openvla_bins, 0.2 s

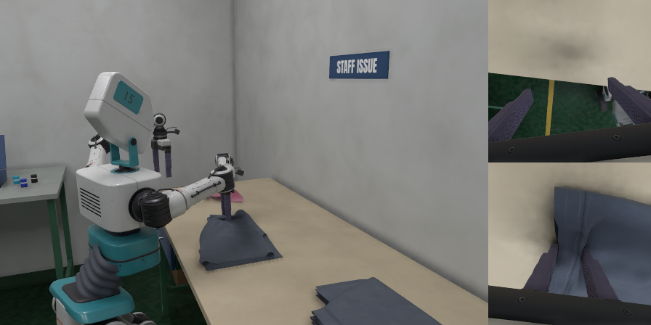R -79 247 1820, 6 99 11, 34 8 -94, 40. L -401 47 1980, 2 98 21, 58 16 -80, 128. Base. Camera 1441, -2 -98 -21

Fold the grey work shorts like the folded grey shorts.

129 128 126 127 128 128 68 128 128 128 128 128 128 255 128 128 128
